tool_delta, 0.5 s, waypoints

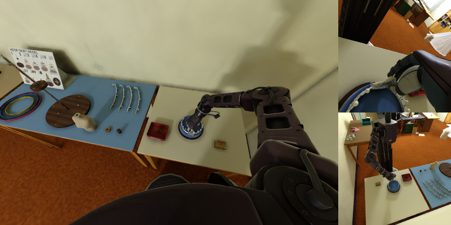R 140 640 306, 1 100 0, -74 0 -67, 7, tips 13 29 105, 20 49 106, 5 48 105, -8 35 48, -18 34 43. Base. Head -10 56. Camera 754, 0 83 56, 100 0 0

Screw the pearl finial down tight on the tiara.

R499502499499500632493t502514495i498492497m500496498r500501499l500501499 B500500500 E500499
